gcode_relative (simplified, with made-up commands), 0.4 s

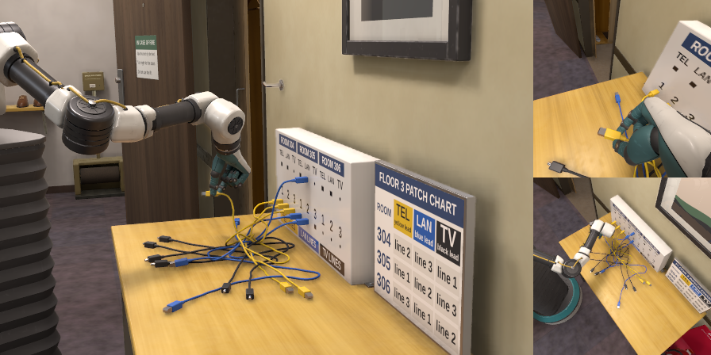R 412 -444 121, -24 33 -91, 96 22 -17, 1, tips 14 36 124, 16 59 125, 7 45 63, -10 43 56, -22 42 51. Base. Camera -726 -1791 496, 68 70 -19, 71 -70 -2

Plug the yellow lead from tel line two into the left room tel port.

G91 G1 X23.0 Y18.0 Z11.4 A2.4 B-0.6 C-15.1 S0.0
